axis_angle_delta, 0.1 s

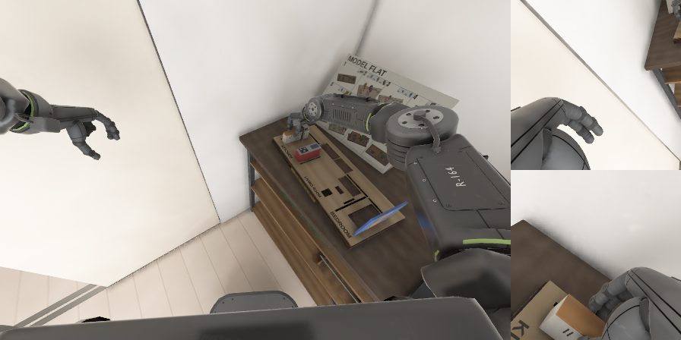R 714 -190 71, 0 3 -100, 95 32 1, 20, tips 13 22 104, 20 54 106, 6 55 105, -9 35 47, -18 35 43. L 442 310 293, 0 0 -100, -99 17 0, 48, tips 12 -9 104, 20 -69 106, 5 -70 105, -8 -34 56, -18 -32 50. Base. Camera 129 -3 584, 61 -4 -79, -6 -100 0

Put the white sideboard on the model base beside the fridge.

right position: 0.0 0.0 -0.1; gripper: 1.9; thumb: 0.0 -0.1 0.0; index: 0.0 0.0 0.0; middle: 0.0 0.0 0.0; ring: 0.0 0.0 0.0; little: 0.0 0.0 0.0
left position: 0.0 0.0 0.0; gripper: 4.8; thumb: 0.0 0.0 0.0; index: -0.1 0.0 0.0; middle: 0.0 0.0 0.0; ring: 0.0 0.0 0.0; little: 0.0 0.0 -0.1
base: 0.0 0.0 0.0
